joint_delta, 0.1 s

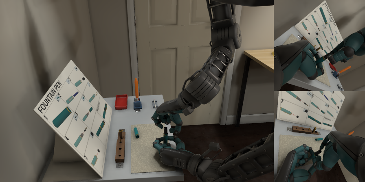R joints -20 3 -58 97 -54 -92 99, 213 -3 79, 2 -5 -100, 77 -64 5, 13, tips 17 27 106, 18 67 108, 6 43 72, -10 41 63. L joints -19 12 -40 58 -3 54 89, 221 -10 45, 16 -99 0, -99 -16 1, 3, tips 18 -33 106, 19 -58 108, 6 -45 63, -10 -43 56. Torso joints 575. Base. Camera 309 643 559, 0 -90 -44, -100 3 -6

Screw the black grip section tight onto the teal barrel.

R531617447574559624350499t500500499i500500500m499501502r500499503 L501500500498500501500497t500494497i501505498m500500500r500500500 B500500500
